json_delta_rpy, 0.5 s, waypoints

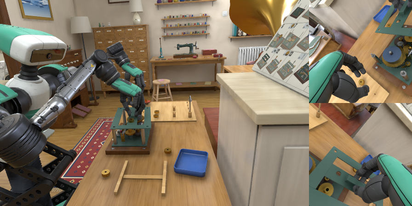R 550 -96 158, -1 0 -100, 100 7 -1, 8, tips 15 34 124, 24 57 126, 6 57 126, -11 43 56, -22 42 51. L 517 150 167, -1 0 -100, -91 42 1, 25, tips 15 -27 124, 24 -67 125, 7 -67 125, -10 -40 66, -22 -39 60. Base. Camera 690 -790 435, -8 94 -33, 100 7 -6

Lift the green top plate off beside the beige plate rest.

{"right": {"position": {"x": 35.3, "y": -129.0, "z": -33.4}, "rotation": {"roll": 0.0, "pitch": -0.4, "yaw": 6.1}, "grip": 0.00, "thumb": {"thumb_x": 2.8, "thumb_y": 23.4, "thumb_z": -9.5}, "index": {"index_x": -3.0, "index_y": -13.0, "index_z": -5.1}, "middle": {"middle_x": -0.7, "middle_y": -13.1, "middle_z": -6.7}, "ring": {"ring_x": -0.2, "ring_y": 0.3, "ring_z": -0.2}, "little": {"little_x": 0.5, "little_y": -0.5, "little_z": 0.4}}, "left": {"position": {"x": 1.9, "y": -155.7, "z": -1.0}, "rotation": {"roll": 0.0, "pitch": -0.3, "yaw": 2.6}, "thumb": {"thumb_x": 0.2, "thumb_y": -0.4, "thumb_z": 0.1}, "index": {"index_x": -0.5, "index_y": 0.8, "index_z": -0.5}, "middle": {"middle_x": 0.0, "middle_y": -0.1, "middle_z": 0.0}, "ring": {"ring_x": -0.4, "ring_y": 0.0, "ring_z": 0.2}, "little": {"little_x": 0.4, "little_y": -0.1, "little_z": -0.4}}, "base": {"forward": -0.1, "left": -0.1, "turn_left": 0.0}}
